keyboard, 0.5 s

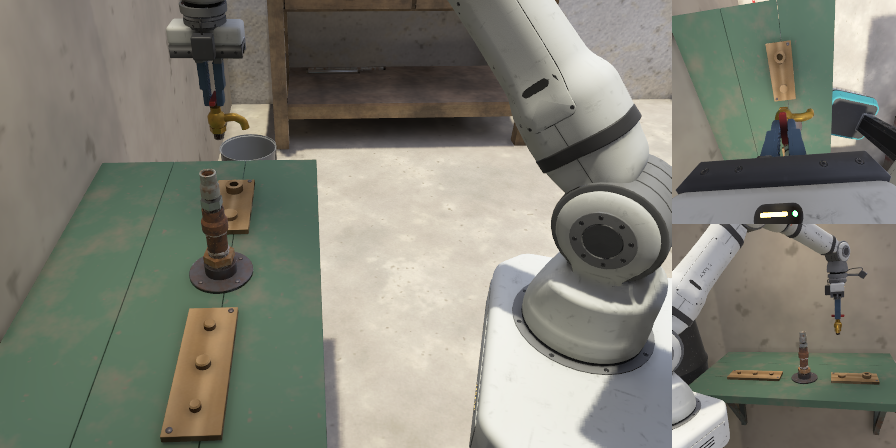R -197 386 894, 0 100 1, 100 0 1, 10. Base. Camera 647, 0 58 81, 100 -1 0

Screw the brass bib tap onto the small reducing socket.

> d5 r28 s100 e1 x10
